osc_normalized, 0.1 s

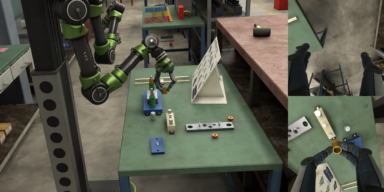R 442 -57 171, -2 0 -100, -94 35 2, 14, tips 0 -15 145, 12 17 146, -12 15 146. L 101 619 254, -6 15 -99, -91 39 12, 126, tips 0 75 145, 12 -74 147, -12 -74 147. Base. Camera 405 -1564 822, -4 91 -41, 100 2 -6

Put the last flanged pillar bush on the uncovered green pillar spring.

[-0.083, 0.124, 0.006, 0.001, 0.008, 0.113, 1.00, 0.000, 0.000, 0.000, 0.000, 0.000, 0.000, 0.000, 0.000, 0.000, 0.000, 0.000, 0.000, 0.000, 0.000, 0.000, -1.00, 0.000, 0.000, 0.000, 0.000, 0.000, 0.000, 0.000, 0.000, 0.000, 0.000, 0.000, 0.000]
